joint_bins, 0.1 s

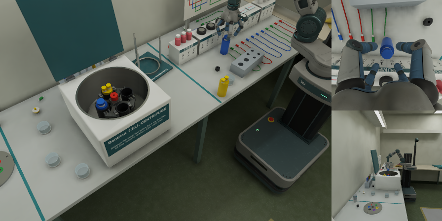R joints 103 -33 27 102 0 50 -29, 153 -534 142, 0 0 -100, 75 -67 0, 72, tips 0 -45 158, 45 0 157, 0 45 158, -45 0 157. Torso joints 591. Base. Camera 1267 300 1053, -39 -51 -77, -78 62 -1

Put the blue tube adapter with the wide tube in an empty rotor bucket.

128 128 129 128 128 127 128 98 128 128 128 128 128 128 128 128 128 128 128 128 128 128 128 128
